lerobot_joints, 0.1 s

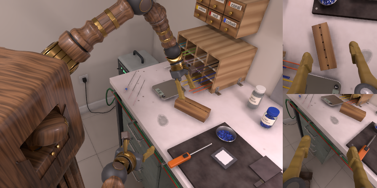R joints 83 7 63 108 2 20 80, 325 195 115, 8 87 -49, 100 -9 0, 85. L joints 133 34 -33 93 64 -37 58, 456 538 138, 47 -19 -87, -37 -93 0, 85. Torso joints 483. Camera 459 -256 779, -21 73 -66, 96 28 1
{"right_j1.pos": 82.8, "right_j2.pos": 7.2, "right_j3.pos": 62.7, "right_j4.pos": 108.2, "right_j5.pos": 2.5, "right_j6.pos": 20.4, "right_j7.pos": 79.6, "right_grip.pos": 85, "left_j1.pos": 133.0, "left_j2.pos": 34.3, "left_j3.pos": -32.9, "left_j4.pos": 92.5, "left_j5.pos": 64.0, "left_j6.pos": -36.8, "left_j7.pos": 58.2, "left_grip.pos": 85, "t1.pos": 483.3}

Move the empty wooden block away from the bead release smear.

{"done": true}
